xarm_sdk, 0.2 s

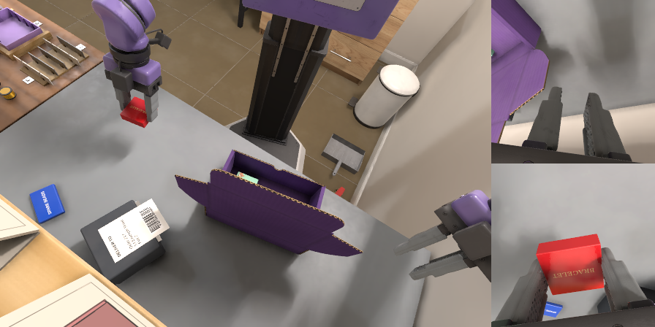R 422 -322 131, 21 -4 -98, 13 99 -1, 56. L 630 220 241, 31 -34 -89, 79 61 3, 26. Base. Camera 748 -54 618, -47 -1 -88, -23 97 12
right.set_servo_cartesian([422.3, -321.7, 131.1, -179.2, 12.2, 172.7])
right.set_gripper_position(502)
left.set_servo_cartesian([629.7, 220.5, 241.2, 177.9, 27.3, 127.0])
left.set_gripper_position(234)
base.move(0.0, 0.0, 0.0)

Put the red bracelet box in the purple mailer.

right.set_servo_cartesian([444.0, -249.1, 125.0, -180.0, 12.3, 172.8])
right.set_gripper_position(412)
left.set_servo_cartesian([629.8, 220.8, 240.9, 178.0, 27.4, 127.0])
